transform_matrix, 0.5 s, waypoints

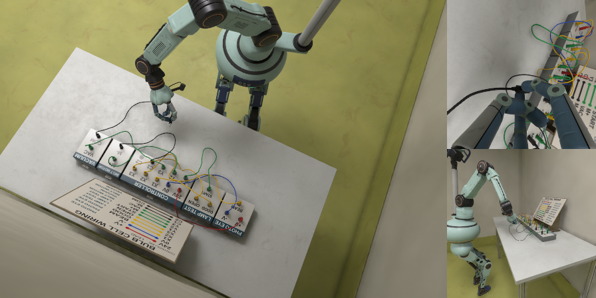R 320 -321 104, 53 38 -75, 85 -26 47, 17, tips 0 27 100, 11 2 142, -11 3 143. Base. Camera 889 -211 1531, -31 8 -95, -9 99 11
matrix: 0.015 0.846 0.532 0.320 0.887 -0.257 0.384 -0.321 0.462 0.466 -0.755 0.104; gripper: 0.017; thumb: 0.000 0.027 0.100; index: 0.011 0.002 0.142; middle: -0.011 0.003 0.143
base: 0.000 0.000 0.000

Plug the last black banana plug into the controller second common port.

matrix: 0.321 0.727 0.607 0.328 0.732 -0.597 0.328 -0.329 0.601 0.339 -0.724 0.117; gripper: 0.002; index: -0.003 0.000 0.135; middle: 0.003 0.000 0.135
